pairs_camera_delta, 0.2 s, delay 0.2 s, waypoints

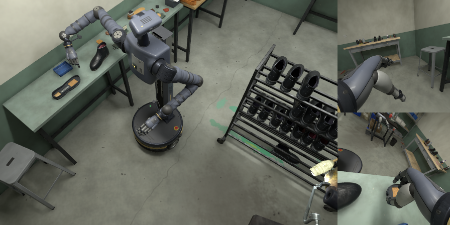R -717 -384 1768, 2 58 82, 39 75 -54, 29, tips 15 17 124, 15 77 125, 6 44 74, -10 40 66, -21 39 59. L -190 108 1602, -64 47 61, 42 -44 79, 96, tips 15 12 123, 21 -106 124, 4 -106 125, -13 -107 122, -28 -104 102. Base. Camera 2283, -1 -53 -85

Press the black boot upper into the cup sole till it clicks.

R: position x=+30 y=-46 z=+18 rotation rx=+0.8 ry=-7.6 rz=-11.8 thumb thumb_x=+0 thumb_y=+0 thumb_z=+0 index index_x=+0 index_y=+0 index_z=+0 middle middle_x=+0 middle_y=+0 middle_z=+0 ring ring_x=+0 ring_y=+0 ring_z=+0 little little_x=+0 little_y=+0 little_z=-1 | L: position x=-1 y=+1 z=+0 rotation rx=+0.2 ry=-0.4 rz=+0.0 | base forward=+1 left=+0 turn_left=+0.0
